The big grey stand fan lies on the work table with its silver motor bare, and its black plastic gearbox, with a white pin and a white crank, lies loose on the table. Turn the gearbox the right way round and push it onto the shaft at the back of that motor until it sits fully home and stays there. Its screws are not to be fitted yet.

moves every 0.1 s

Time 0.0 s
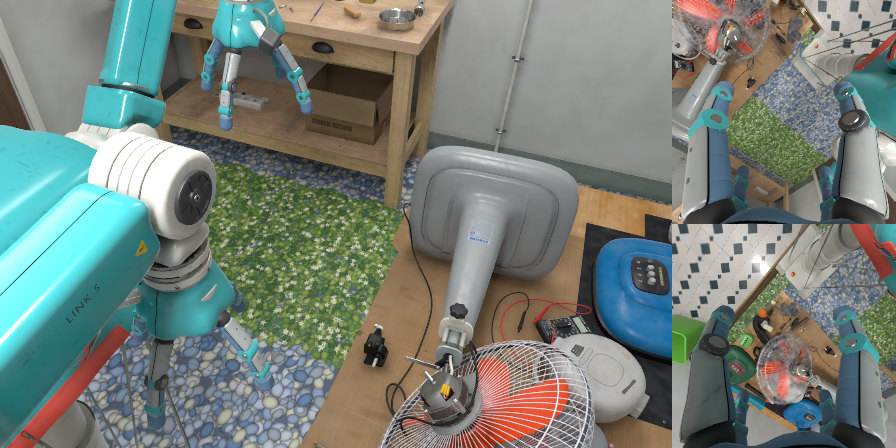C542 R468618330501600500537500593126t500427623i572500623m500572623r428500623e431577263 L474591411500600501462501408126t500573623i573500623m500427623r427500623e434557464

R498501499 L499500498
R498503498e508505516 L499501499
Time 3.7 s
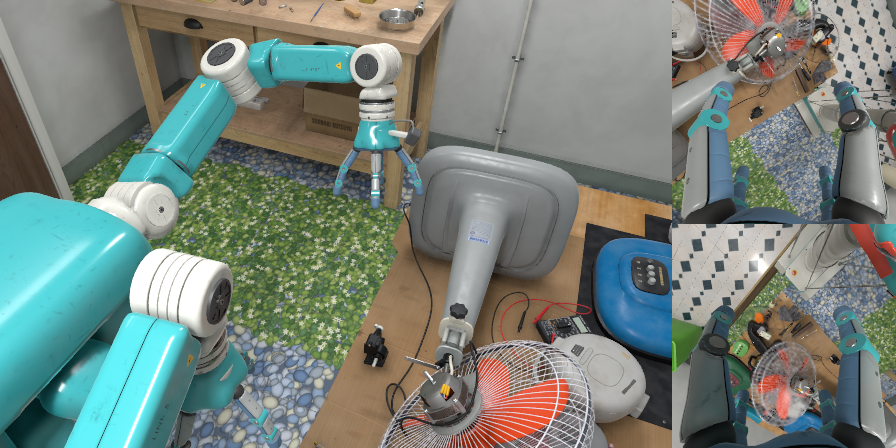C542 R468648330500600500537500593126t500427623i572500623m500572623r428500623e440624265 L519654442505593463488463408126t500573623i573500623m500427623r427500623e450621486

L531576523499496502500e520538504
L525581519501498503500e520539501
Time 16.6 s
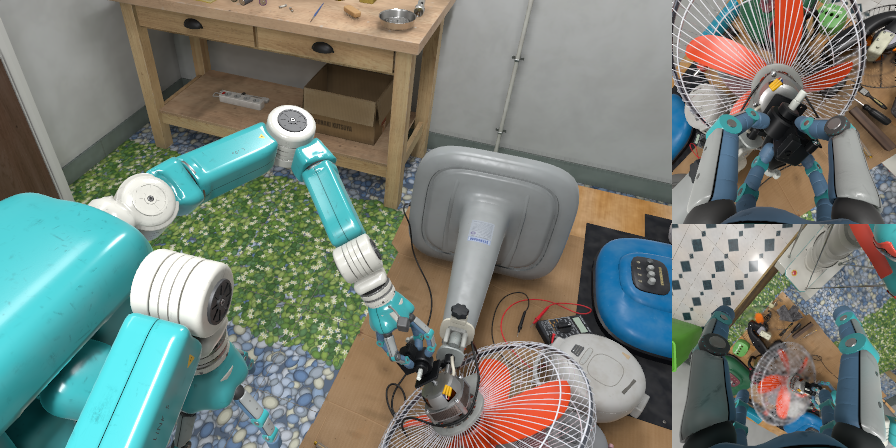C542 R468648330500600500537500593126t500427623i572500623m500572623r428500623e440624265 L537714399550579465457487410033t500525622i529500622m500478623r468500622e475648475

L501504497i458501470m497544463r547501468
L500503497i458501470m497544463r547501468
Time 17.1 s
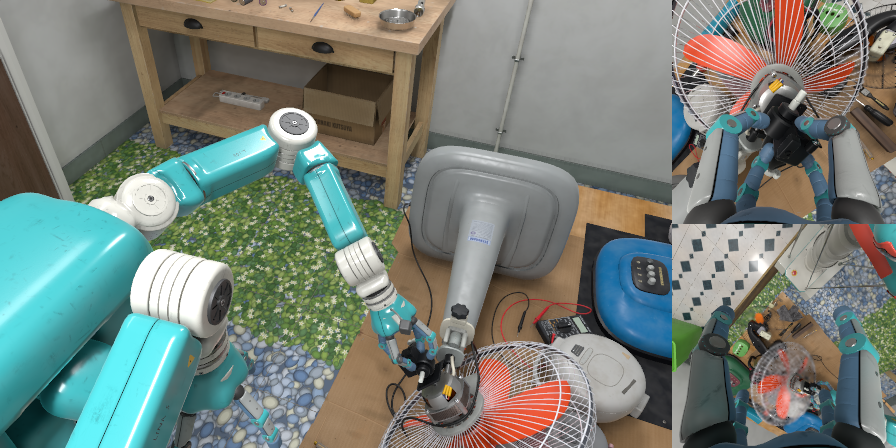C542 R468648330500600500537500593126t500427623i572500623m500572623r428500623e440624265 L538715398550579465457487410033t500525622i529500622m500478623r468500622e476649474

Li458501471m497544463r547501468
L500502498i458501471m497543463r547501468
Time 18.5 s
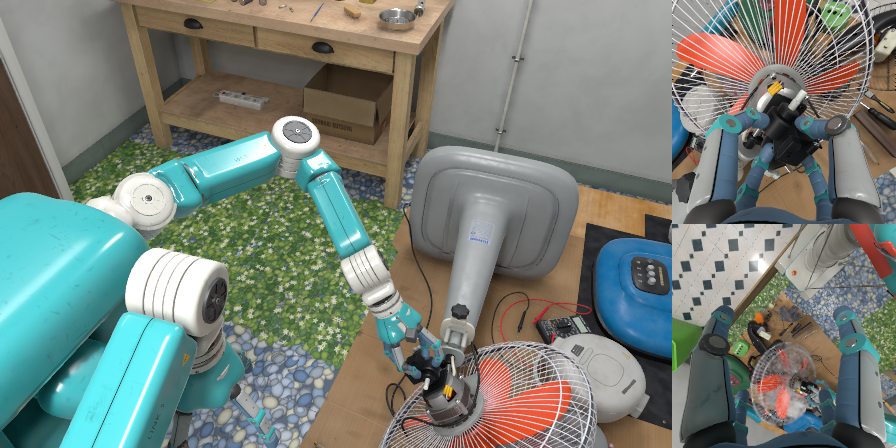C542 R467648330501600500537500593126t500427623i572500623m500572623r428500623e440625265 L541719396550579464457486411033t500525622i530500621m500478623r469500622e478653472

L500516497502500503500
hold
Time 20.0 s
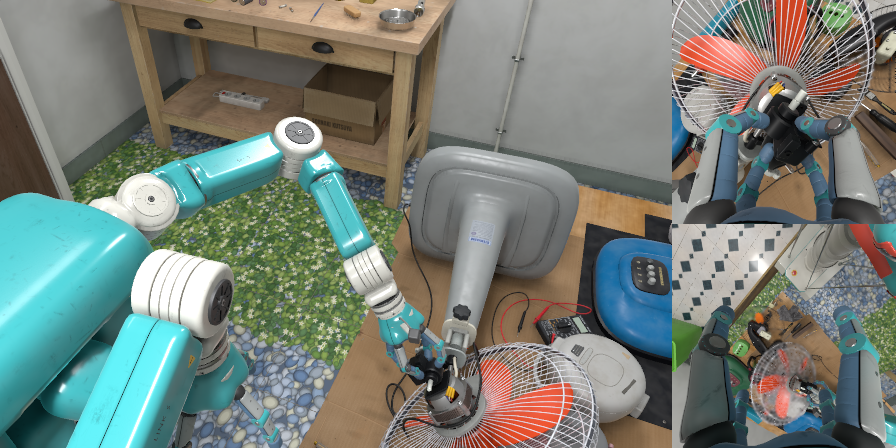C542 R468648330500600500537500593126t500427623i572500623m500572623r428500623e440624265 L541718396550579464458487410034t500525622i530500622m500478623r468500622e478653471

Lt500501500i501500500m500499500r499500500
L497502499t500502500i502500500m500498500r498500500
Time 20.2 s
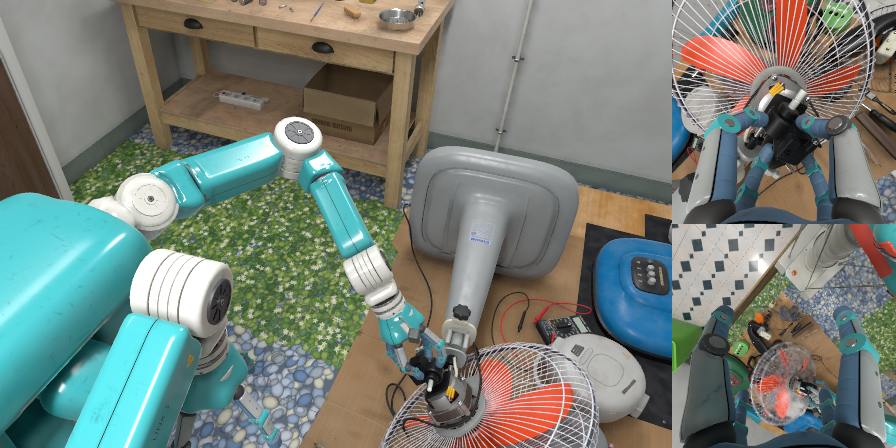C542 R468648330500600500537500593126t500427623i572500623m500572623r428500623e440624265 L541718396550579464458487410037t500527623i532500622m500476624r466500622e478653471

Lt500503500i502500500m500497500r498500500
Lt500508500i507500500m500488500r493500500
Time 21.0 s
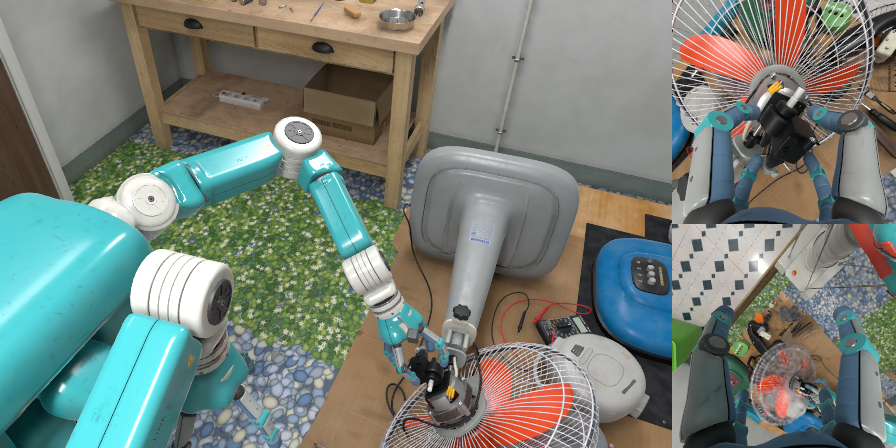C542 R468648330500600500537500593126t500427623i572500623m500572623r428500623e440624265 L541718397550579464458487410076t500544623i544500623m500454623r457500623e478652472

L488483506
L486480508t500503500
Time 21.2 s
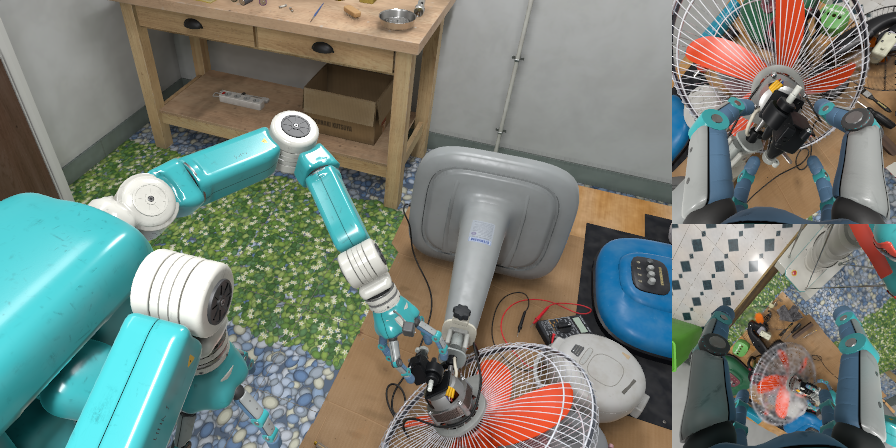C542 R468648330500600500537500593126t500427623i572500623m500572623r428500623e440624265 L539716398550579464458487410087t500550623i549500623m500450623r451500623e476650474

L487477509
L489476508
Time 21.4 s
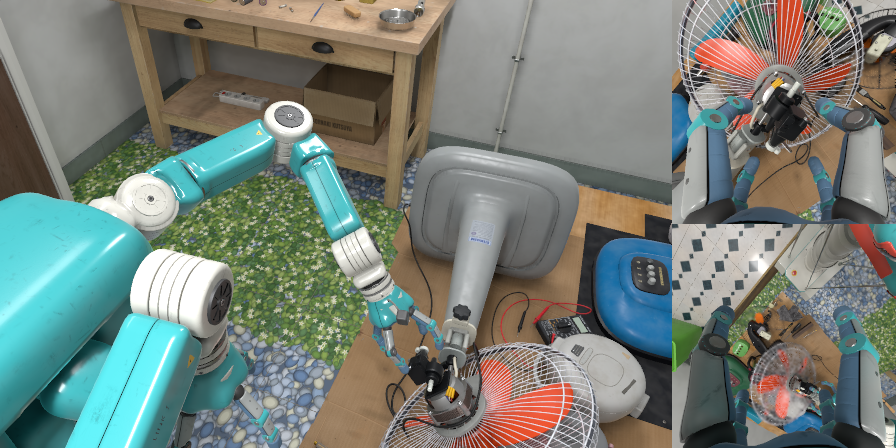C542 R468648330500600500537500593126t500427623i572500623m500572623r428500623e440624265 L536710400550579464458487410090t500552623i551500623m500448623r449500623e474646476

L492475507
L495475507
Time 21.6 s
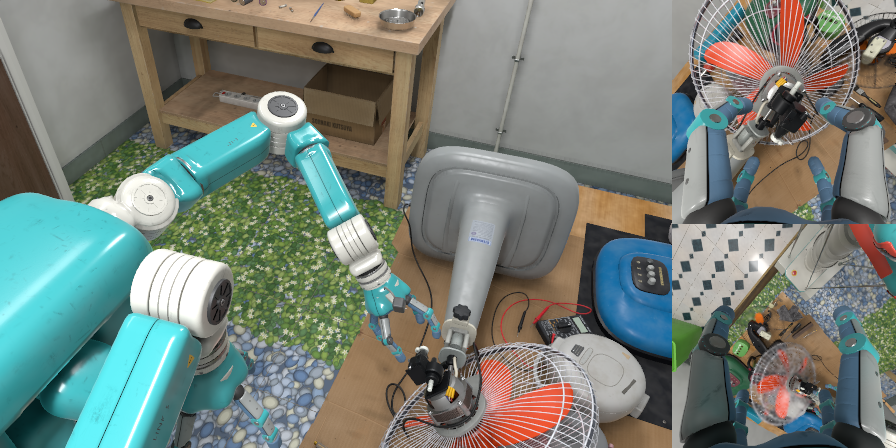C542 R468648330500600500537500593126t500427623i572500623m500572623r428500623e440624265 L534704402550579464458487410090t500552623i551500623m500448623r449500623e471642478

L498477506
L499481505
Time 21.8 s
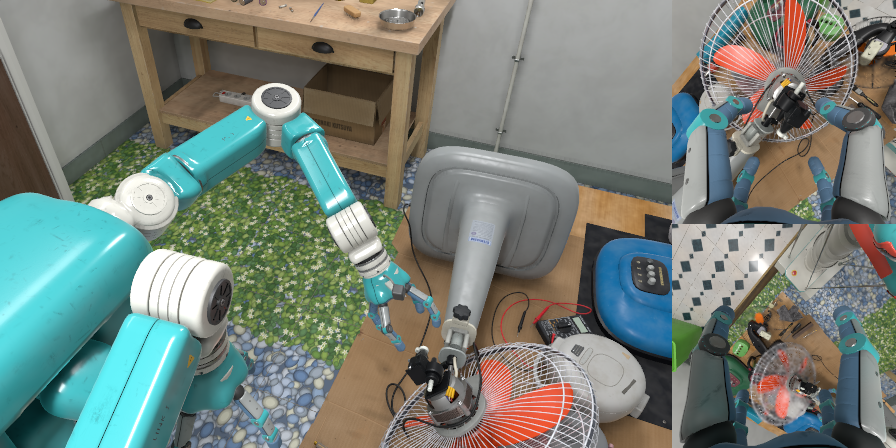C542 R468648330500600500537500593126t500427623i572500623m500572623r428500623e440624265 L534699404550579465458487410090t500552623i551500623m500448623r449500623e469639480

L498489502
hold
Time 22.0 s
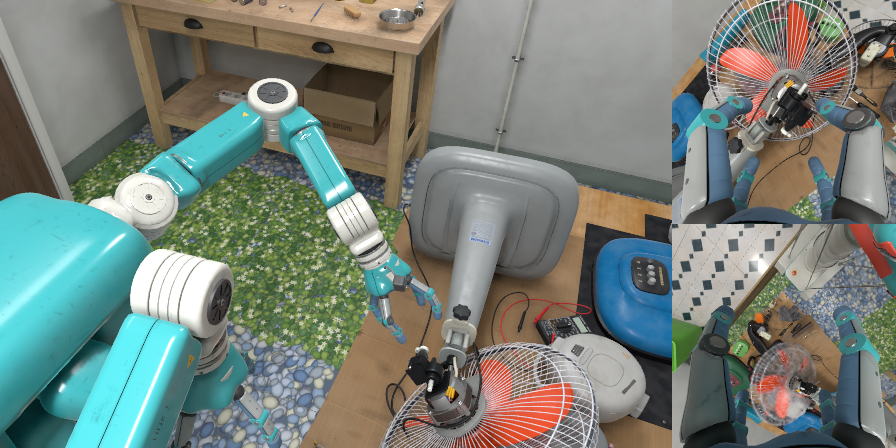C542 R468648330500600500537500593126t500427623i572500623m500572623r428500623e440624265 L534696405550579464458487410090t500552623i551500623m500448623r449500623e468637480

hold
L499501498
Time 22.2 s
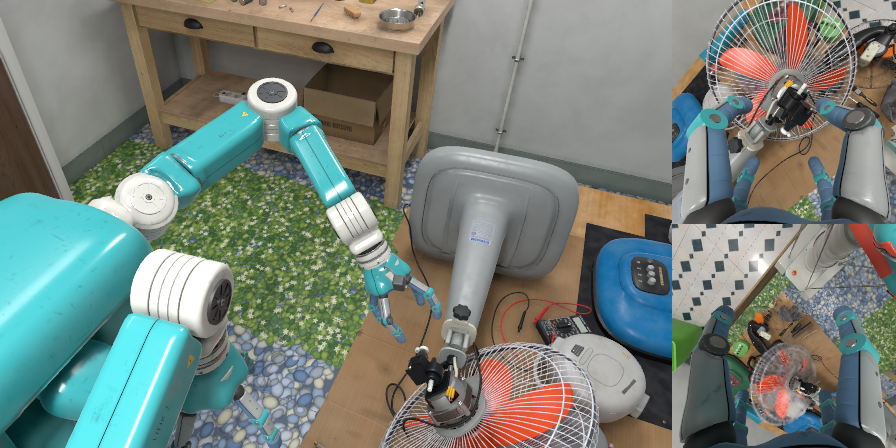C542 R468648330500600500537500593126t500427623i572500623m500572623r428500623e440624265 L534696405550579464458487410090t500552623i551500623m500448623r449500623e468637480

hold
hold
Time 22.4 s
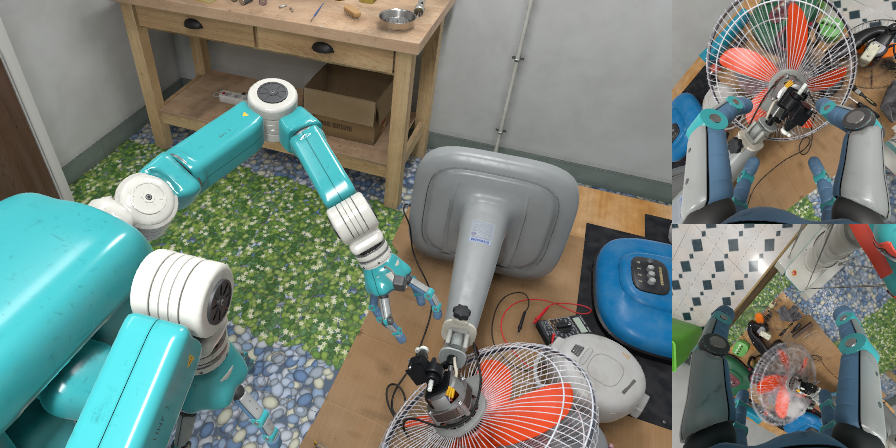C542 R468648330500600500537500593126t500427623i572500623m500572623r428500623e440624265 L534696405550579465458487410090t500552623i551500623m500448623r449500623e468637480

hold
hold
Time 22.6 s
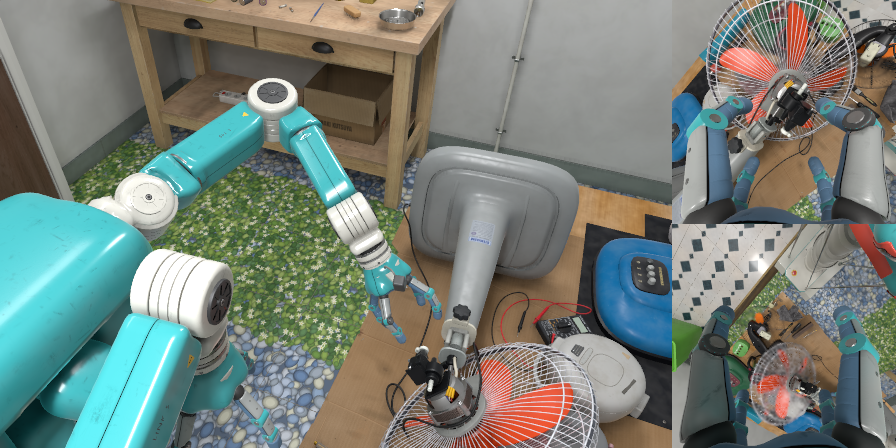C542 R468648330500600500537500593126t500427623i572500623m500572623r428500623e440624265 L534696405550579465458487410090t500552623i551500623m500448623r449500623e468637480

hold
hold
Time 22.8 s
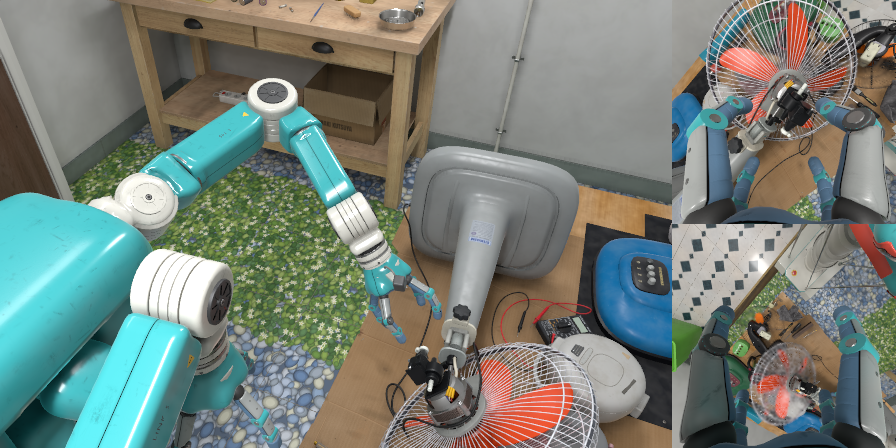C542 R468648330500600500537500593126t500427623i572500623m500572623r428500623e440624265 L534696405550579465458487410090t500552623i551500623m500448623r449500623e468637480

hold
hold
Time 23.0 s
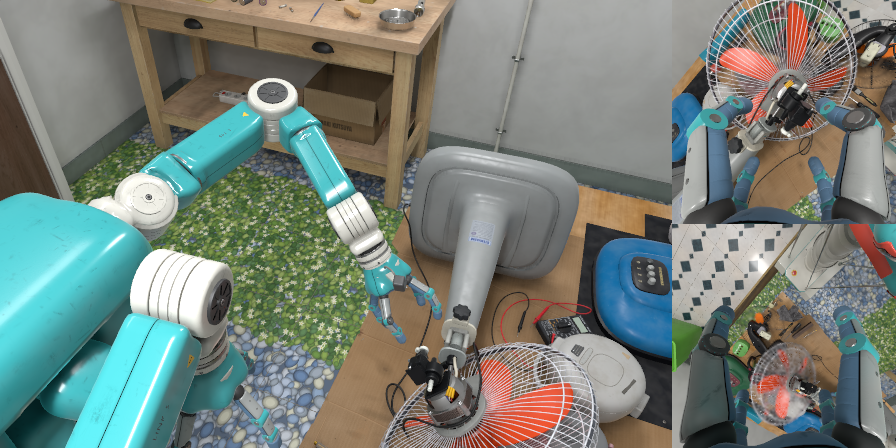C542 R468648330500600500537500593126t500427623i572500623m500572623r428500623e440624265 L534696405550579464458487410090t500552623i551500623m500448623r449500623e468637480

done
